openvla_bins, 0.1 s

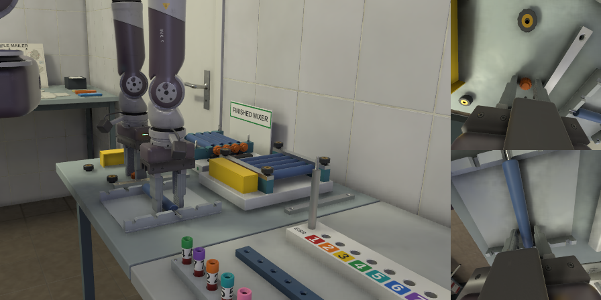R -114 106 822, -3 97 25, 85 -11 51, 35. L -223 57 1037, -3 97 25, 66 21 -72, 36. Base. Camera 339, 3 -97 -25

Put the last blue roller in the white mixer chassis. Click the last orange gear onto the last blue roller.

128 128 128 128 128 128 94 128 128 128 128 127 128 98 128 128 128
